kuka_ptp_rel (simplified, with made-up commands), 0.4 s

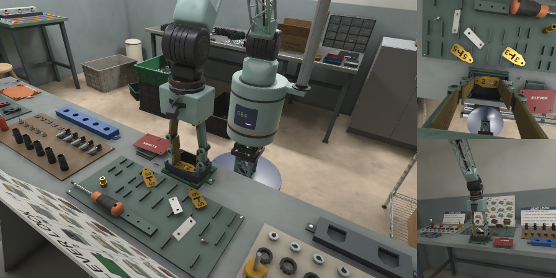R joints -6 36 108 0 36 6, 754 74 899, -1 0 -100, -1 -100 0, 77. Torso joints 69. Base. Camera 1242 421 1386, -72 -41 -56, -52 85 5

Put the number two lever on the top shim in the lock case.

PTP_REL {A1 -0.07, A2 -0.16, A3 -0.12, A4 0.00, A5 0.28, A6 0.08}
GRIP(77.8)
